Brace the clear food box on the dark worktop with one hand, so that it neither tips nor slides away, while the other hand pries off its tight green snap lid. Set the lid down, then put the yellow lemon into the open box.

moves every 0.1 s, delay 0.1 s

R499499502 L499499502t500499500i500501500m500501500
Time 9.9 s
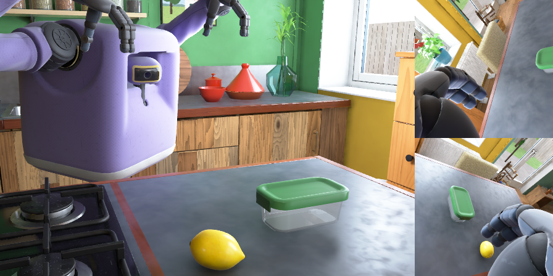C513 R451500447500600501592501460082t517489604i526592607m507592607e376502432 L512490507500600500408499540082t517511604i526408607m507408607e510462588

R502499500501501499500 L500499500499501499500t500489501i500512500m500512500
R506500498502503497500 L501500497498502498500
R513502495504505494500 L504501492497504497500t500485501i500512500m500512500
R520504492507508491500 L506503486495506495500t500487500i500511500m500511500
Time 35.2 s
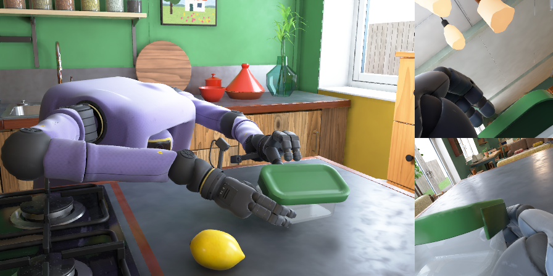C513 R535577430585547525528500404069t516500606i526584606m507584606e419546422 L542558442521541411485591538028t517482606i526438607m507438607e521561564

L499500499e494502494
hold
hold
hold
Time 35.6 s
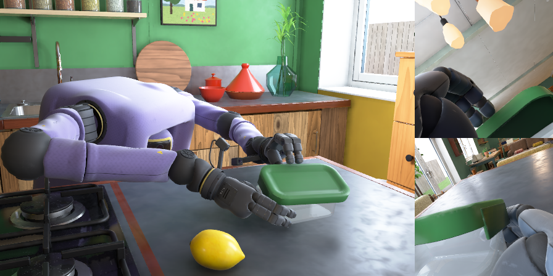C513 R535577430585547525528500404069t516500606i526584606m507584607e419546422 L543559440521540411485591538028t517482606i526438607m507438607e519561561

hold
Rt503545493
hold
L498496503
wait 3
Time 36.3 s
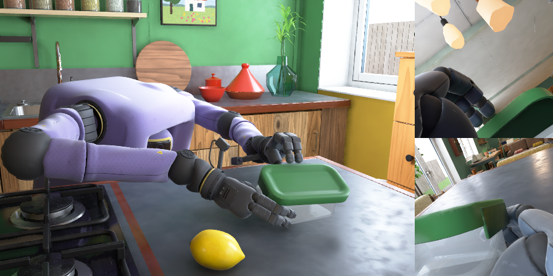C513 R535577430585547525528500404069t516500606i526584606m507584607e419546422 L542558440521540411485591538028t517482606i526438607m507438607e519561562

Lt500494500i500506500m500506500
hold
Lt500494500i500506500m500506500
Lt500495500i500506500m500506500
Lt500495500i500506500m500506500
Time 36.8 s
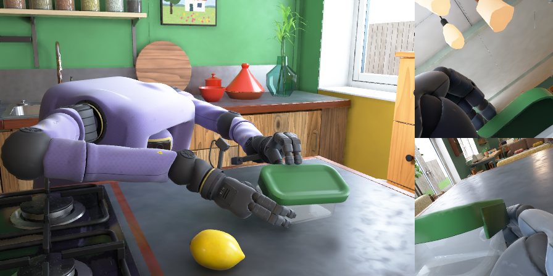C513 R535577430585547525528500404069t516500606i526584606m507584607e419546422 L542558440521540411485591538017t517477606i526443607m507443607e519561562

Lt500500499i500502499m500504499
Lt500495498i500503498m500502498
Lt501490497i500505497m500502498
Lt501487496i500507497m500503498
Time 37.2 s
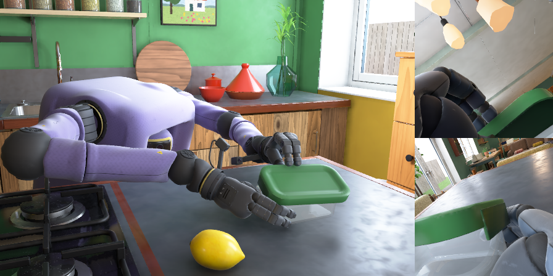C513 R535577430585547525528500404069t516500606i526584606m507584607e419546422 L542558440521540411485591538014t517476606i526447607m507447607e519561562

Lt501488497
Lm500504499
hold
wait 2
R499499502499500501500t504544493i500465495 L498496503
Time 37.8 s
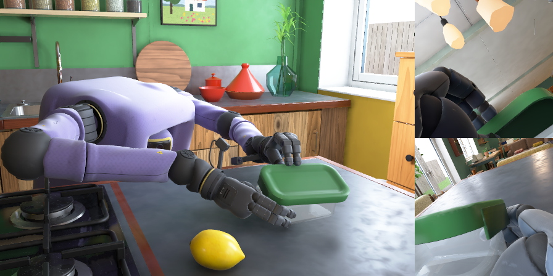C513 R535577430585547525528500404069t516500606i526584606m507584607e419546422 L542558440521540411485591538012t517474605i526446607m507446607e519561561

L498493503
R499499499 L498488503
R500499495499500500500 L498483504500499499500
R500499488 L497479505500497498500
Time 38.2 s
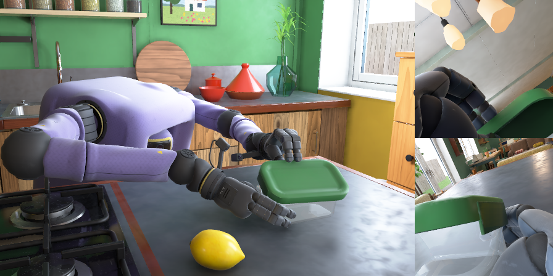C513 R535577430584548525528500404069t517499606i526584607m507584607e419546422 L542556440521541411485591538012t517474605i526446607m507446607e520560562

R500499483 L496476507500495498500
R499500483 L492479515500494498500i500508497m500505498
R500499490 L486486524501495498500t500496499i500505498
R500499496 L483494532501496499500t499504503i500499502m500499502e521482526
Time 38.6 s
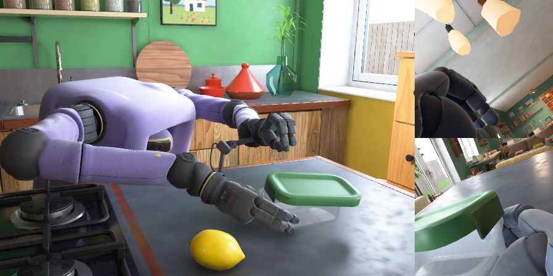C513 R535577424584548525528499404069t518498605i526583607m507583607e418546422 L540548444528540413485591537000t518464603i526452605m507452605e523552565

L488498523t499506502i500498501m500497501e513489517
L494500510t499506503i500497502m500497502e504498505
Lt500502501i500499501m500499501e500502500
R499499500 Lt500500501
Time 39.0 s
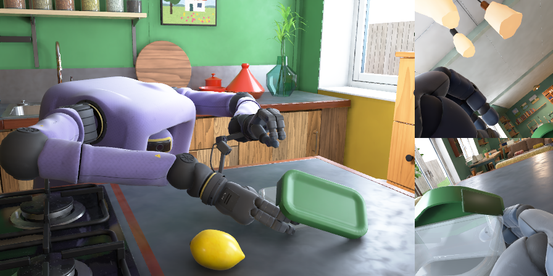C513 R535577423584548524528499404069t518498605i526583607m507583607e418546422 L536547452531541414484591538004t517470605i526450606m507450606e530547573

L499498501t500499500
hold
R499498501 L499499502
Rt502546493 L499499502
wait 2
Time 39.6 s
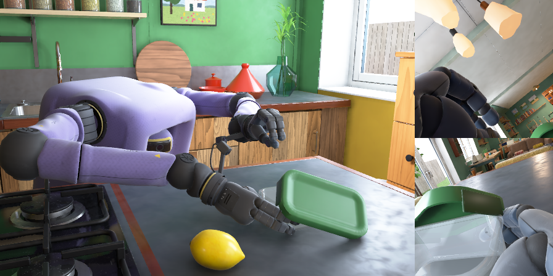C513 R535577423584548524528500404069t517499605i526583607m507583607e418546422 L536548452531541414484591538003t517469606i526450607m507450607e530547573

hold
Rt501531498i500477498m500488500 L502498504501500500500t500508500i500492500m500492500
Rt500507501i500495500m500497500 L505498506502500501500t500520500i500480500m500480500
Rt500498500i500502500m500502500 L511497510504500502500t500520500
Rt500496500i500503500m500503500 L515497514506500503500e507496511
R498498501t500496500i500504500m500504500 L517497516507500503500e508493514
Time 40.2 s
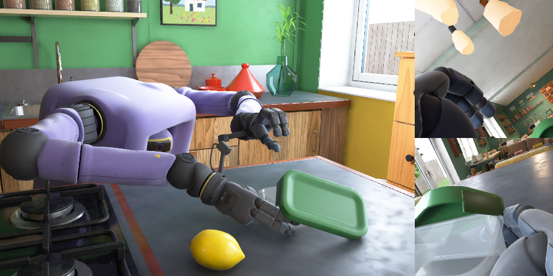C513 R535577423584548524528500404072t517497605i526585607m507585607e418546422 L539547454530544415483590541032t517483606i526435607m507435607e531545575

R496498500t500498500m500502500 L518498517507500503500e507486514
R493497498 L518497516507500503500
R490496497t500499500i500499500 L516496515506500503500
R487496497i500499500 L512497512505500502500
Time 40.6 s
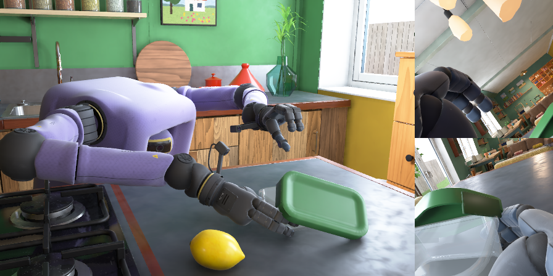C513 R534577422584548524528500404079t517493605i526588607m507588607e416547422 L547547460528554421479584550043t517490606i526430607m507430607e534539581

R486496496i500499500 L508498508503500501500
R484496495i500501500
R482495494i500501500 L500499502
R481491494
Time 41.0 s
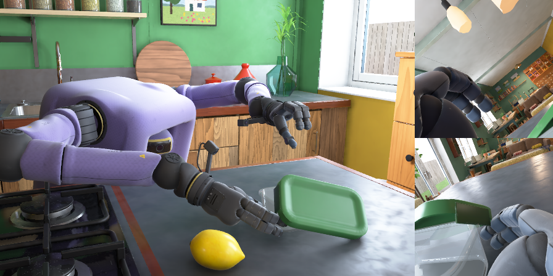C513 R528576420584548524528500404080t517492605i526588607m507588607e410547422 L551547463527559423478581554044t517490606i526430607m507430607e535535584

R481487494
R483481495
R485475494500500501500
R488469492499500504500
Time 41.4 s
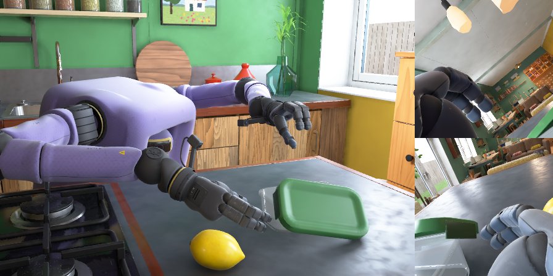C513 R520571417584548524528499404080t517492605i526588607m507588607e401547423 L551547463527559423478581554044t517490606i526430607m507430607e535535584

R492466489498500506500
R497465487498500509500
R500467487497500510500e513485498
R501474491497499509500e513486498
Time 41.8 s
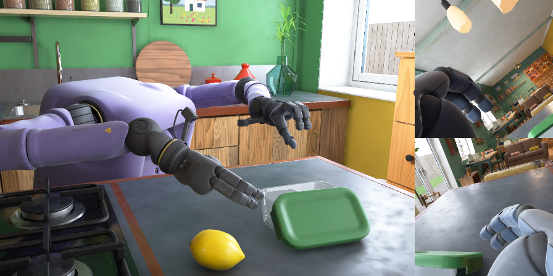C513 R517558412579556523528500404080t517492605i526588607m507588607e399545423 L551547463527559423478581554044t517490606i526430607m507430607e535536584

R500483494498499506500e510490499
R499491497499500503500
hold
hold
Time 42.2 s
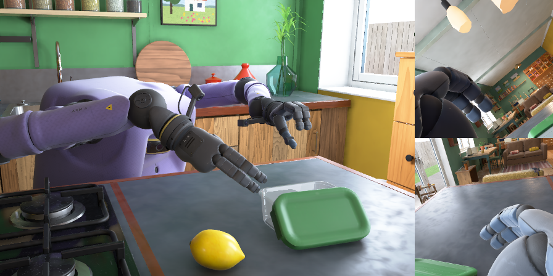C513 R517551408573564522529500404080t517492605i526588607m507588607e403541423 L551547463527559423478581554044t517490606i526430607m507430607e535535584

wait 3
L500499501
hold
L500500501
hold
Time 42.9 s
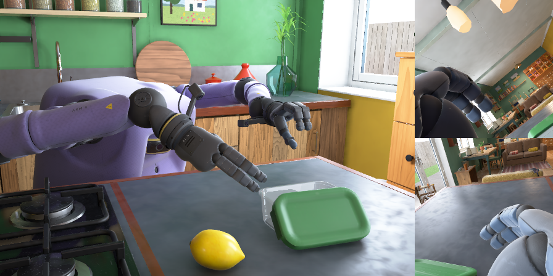C513 R517551408574564522528500404080t517492605i526588607m507588607e403541423 L551547463527559423478581554044t517490606i526430607m507430607e535536584

hold
hold
Rt500496498i500504498m500504498
Rt500488494i500513494m500513494
Rt498482490i500520489m500519490
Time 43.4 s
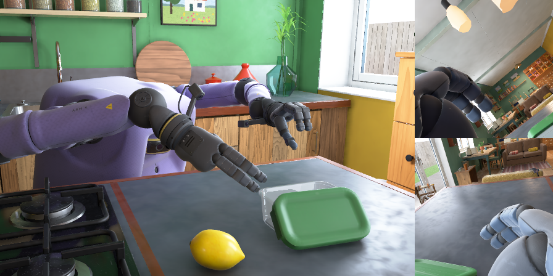C513 R517551408574564522528500404082t517491605i526590606m507590606e403541423 L551548463527559423478581554044t517490606i526430607m507430607e535536584

Rt499481487i500521487m500520487
Rt500487490m500514490
hold
Rt501497497m500503498
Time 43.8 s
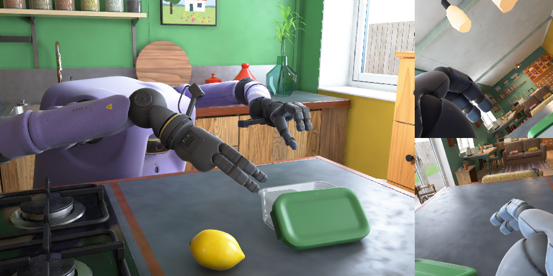C513 R517551408574564522528500404082t517471592i526611593m507611593e403541423 L551548463527559423478581554044t517490606i526430607m507430607e535536584

hold
R500498502t500502502i500495504m500495504
R505499501502500501500t500504504i500495504m500495504
R510501500506499503500i500495504m500495504
R519503499510499505500i500497503m500497503
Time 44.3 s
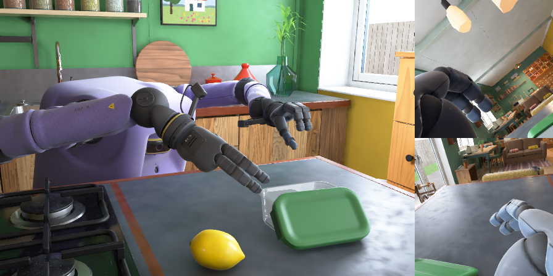C513 R518551408573564523529503404082t517472593i526609595m507609595e404540423 L551548463527559423478581554044t517490606i526430607m507430607e535536584

R526505498513499506500t500502501i500498502m500498502
R531506497515498507500t500502501
R532506496517498508500t500501500i500497502m500498501e547487504
R533506496517498508500t500507504i500492503m500495502e549489509
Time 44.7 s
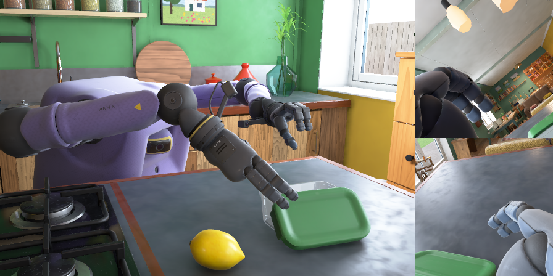C513 R530555407566565539530525408082t517474595i526606598m507606598e416536423 L551548463527559423478581554044t517490606i526430607m507430607e535536584

R533505496516498507500t499500500i500498500m500499500
R529505498515499506500i500501499m500501499 L499497502500500500500
R525506498513499506500t500497499
R520504498511499505500
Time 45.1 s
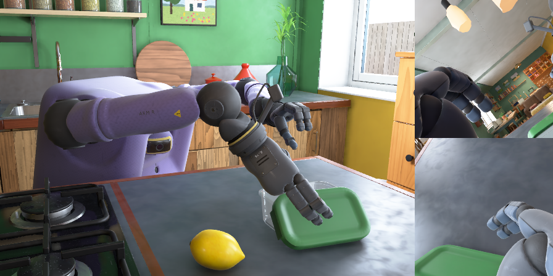C513 R543558405558560556528549418082t516476596i526604598m507604598e437533427 L551548463527559424477581554044t517490606i526430607m507430607e535536584

R515502499508500504500i500501500m500501500
R508500500505500502500
R502499501
hold
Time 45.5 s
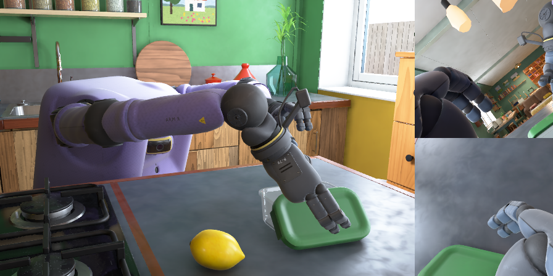C513 R549559405554556563526560424082t517475596i526606598m507606598e453534434 L551548463527559424478581554044t517490606i526430607m507430607e535536584

hold
hold
R500501504t500502501i500498501m500499500
R501505505500500499500t500510505i500492503m500496502
